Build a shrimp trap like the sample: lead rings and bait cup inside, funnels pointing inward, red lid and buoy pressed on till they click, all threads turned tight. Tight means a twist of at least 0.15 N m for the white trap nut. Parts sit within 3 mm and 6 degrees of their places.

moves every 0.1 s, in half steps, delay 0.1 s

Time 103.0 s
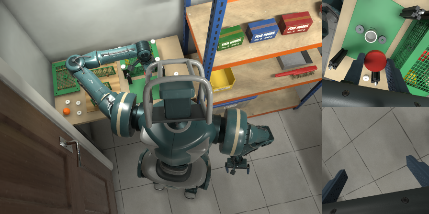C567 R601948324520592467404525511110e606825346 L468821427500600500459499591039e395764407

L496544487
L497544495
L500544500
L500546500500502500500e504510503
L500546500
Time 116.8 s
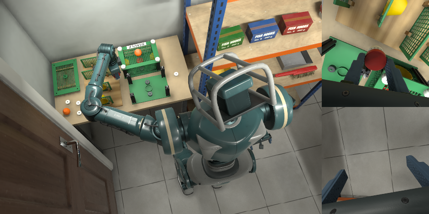C567 R642948367532592477408525471110e637825389 L421822434500600499463501593039e420763360

L402472550501522502500
L413476545501520502500
L425480539501516502500
L442490531501514502500
L465512519501510502500
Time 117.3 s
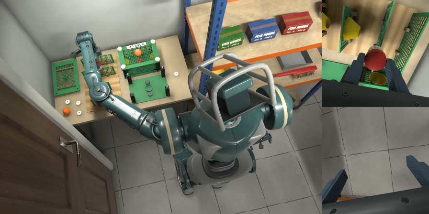C567 R642948367532592477408525471110e637825389 L399817445500600499479501598039e430762377

L485526510
L493518504
L498506501
hold
hold
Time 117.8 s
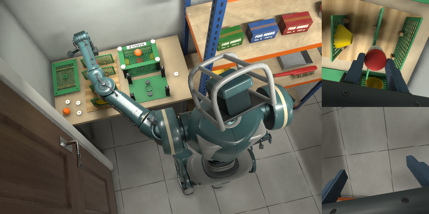C567 R642948367532592477408525471110e637825389 L397820446499600499481500598039e432763380

hold
hold
L501500502
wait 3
L500478500
L506458499
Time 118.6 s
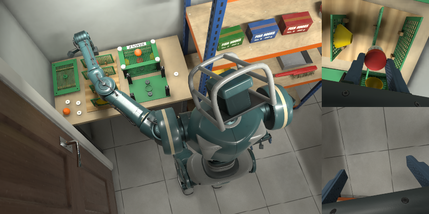C567 R642948367532592477408525471110e637825389 L397820446499600499481501598039e432762380

L530452492
L556462482e462478450
L580484472e459486435
L600504467
L609512464
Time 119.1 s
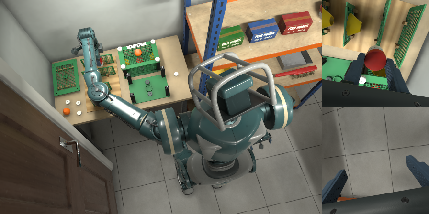C567 R641948367532592477408525471110e637825389 L410811442499600500481500598039e424759367

L614512464497500499500
L616514463
L618516464
L618516464e498502496
L617516465e503500505
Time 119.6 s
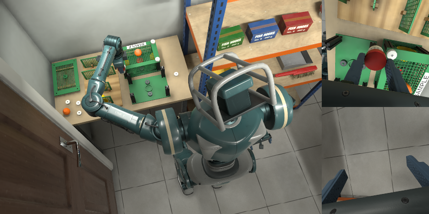C567 R642948367532592477408525471110e637825389 L441815433498600499481500598039e421761361

L608520467e506502513
L594528469
L568532480
L541538489
L522542494
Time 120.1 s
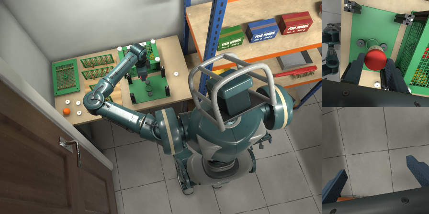C567 R642948367532592477408525471110e638825389 L465821425499600499481501598039e422763365

L510542497
L504544498
L502544499
L500544500
L500544500
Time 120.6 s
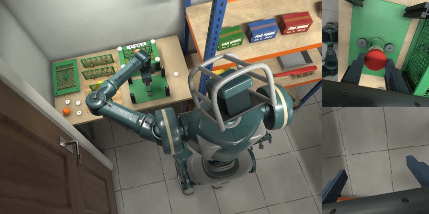C567 R642948367532592477408525471110e638825389 L467833424499600499481501598039e423768366

L499542503
L500538500
L500526500
hold
hold
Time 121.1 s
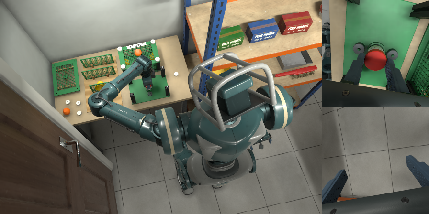C567 R642948367532592477408525471110e638825389 L467842424499600499481501598039e424771366

hold
hold
L500506500
L501514502
L501518502e502500504
L500516500
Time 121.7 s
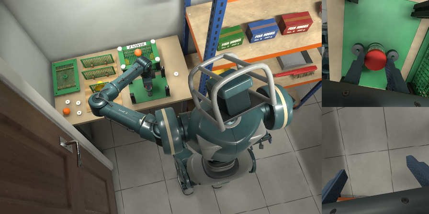C567 R642948367532592477408525471110e637825389 L467845425499600499481501598039e424771367

hold
hold
hold
L500500500500500500511
hold
hold
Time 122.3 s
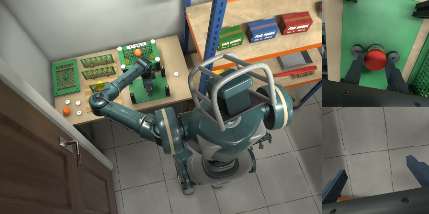C567 R642948367532592477408525471110e637825389 L467846425499600499481501598044e424771367

hold
L500488500
L500468500
L498448501
L492436502
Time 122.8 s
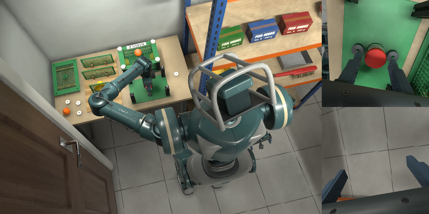C567 R642948367532592477408525471110e637825389 L467841425499600499482501598050e423769366

L476436505500500500474
L453440514
L428452522
L405466529
L391476531e493486486
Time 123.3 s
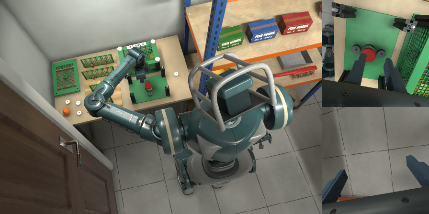C567 R642948367532592477408525471110e637825389 L455826428499600499481501598025e421764362

L385480534e496486493
L387480533502500499500e501490502
L387480533
L387478533
L388480535
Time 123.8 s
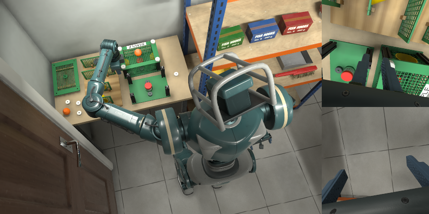C567 R642948367532592477408525471110e637825389 L424820437500600499481501598024e422762363

L394482534
L406484531
L419490526
L448510517
L475526508
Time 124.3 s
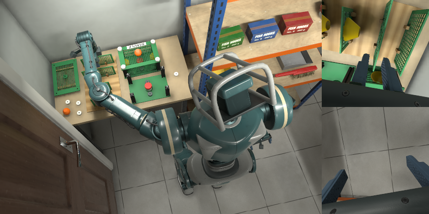C567 R642948367532592477408525471110e637825389 L399816445501600499481501598024e430762377

L491522504
hold
hold
hold
L499518498
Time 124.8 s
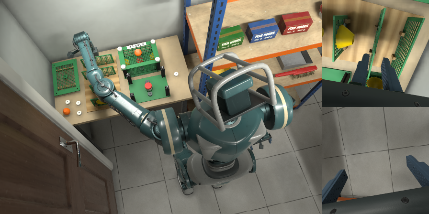C567 R642948367532592477408525471110e637825389 L397820445500600499481501598024e431763379

L499534498
L500544500
L501546502501500502500
L500542500
L499536498
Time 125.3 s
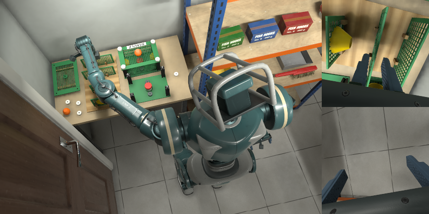C567 R642948367532592477408525471110e637825389 L397830445499600499481500598024e431768379

L500528500
L500524500500500500476
L500514500
hold
hold
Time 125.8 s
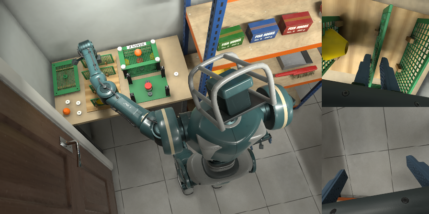C567 R642948367532592477408525471110e637825389 L397836445499600499481500598010e432771379

hold
hold
L500496500
L500480500
L500460500e493474499
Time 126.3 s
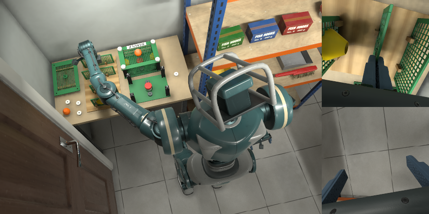C567 R642948367532592477408525471110e637825389 L397835445499600499481500598003e431770379

L500442500
L500434500
L500432500
L502432499
L507434496
